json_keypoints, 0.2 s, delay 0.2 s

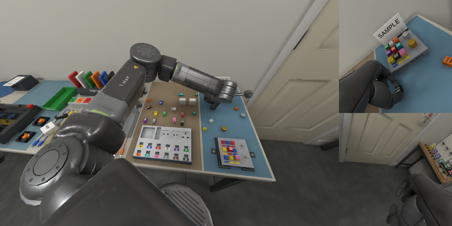R 360 -457 122, 0 0 -100, 98 -20 0, 10, tips 18 29 107, 18 65 108, 7 43 74, -10 40 66, -21 39 59. L 578 139 15, 0 0 -100, -84 -54 0, 4, tips 15 -34 124, 16 -60 126, 7 -44 67, -10 -41 60, -21 -40 54. Base. Head 37 46. Camera 111 47 501, 47 42 -77, 60 -80 -7
{"right": {"points": [360.1, -457.0, 242.4, 345.2, -454.3, 122.4, 374.9, -460.4, 122.4], "thumb": [17.7, 28.7, 106.8], "index": [17.5, 64.7, 107.6], "middle": [6.5, 43.5, 74.1], "ring": [-10.0, 40.4, 66.3], "little": [-21.1, 39.2, 59.3]}, "left": {"points": [578.3, 139.1, 135.3, 568.6, 132.9, 15.3, 588.4, 145.5, 15.4], "thumb": [15.1, -33.5, 124.1], "index": [15.9, -60.1, 125.8], "middle": [6.7, -44.0, 67.1], "ring": [-9.6, -40.7, 60.0], "little": [-21.1, -40.1, 54.4]}, "base": [0.0, 0.0, 0.000], "head": [0.650, 0.799]}

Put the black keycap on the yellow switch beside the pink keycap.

{"right": {"points": [360.1, -456.8, 242.4, 345.0, -454.0, 122.4, 375.1, -460.2, 122.5], "thumb": [17.7, 28.8, 106.7], "index": [17.4, 64.5, 107.6], "middle": [6.5, 43.6, 74.3], "ring": [-10.1, 40.6, 66.3], "little": [-20.8, 39.1, 59.2]}, "left": {"points": [577.5, 138.5, 141.4, 569.2, 133.2, 21.4, 586.0, 144.0, 21.4], "thumb": [15.7, -40.1, 122.2], "index": [16.7, -54.0, 124.2], "middle": [6.7, -43.9, 66.4], "ring": [-9.7, -41.0, 59.5], "little": [-20.7, -40.3, 54.0]}, "base": [0.0, 0.1, 0.000]}
